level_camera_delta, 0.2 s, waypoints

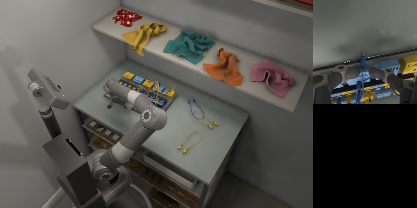R -205 1331 1206, 14 92 37, -73 -16 66, 20, tips 0 -23 158, 30 123 159, 0 20 160, -30 125 157. Base. Camera 1381, 0 74 67, 100 0 0

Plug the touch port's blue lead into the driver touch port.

R499501501500500500499i500502498m500500500r500500500 B500500500
